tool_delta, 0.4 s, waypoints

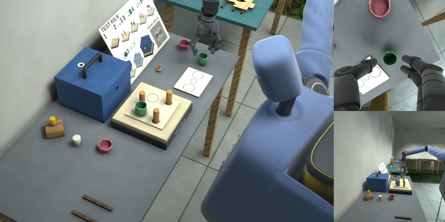R 236 1277 1600, 0 100 0, 93 0 38, 63, tips 0 -43 177, 15 42 178, -15 42 178. Base. Camera 2164, 3 73 68, 100 -5 0

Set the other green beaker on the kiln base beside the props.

R501500531500500500484t500508500i500490500m500491501 B500500500
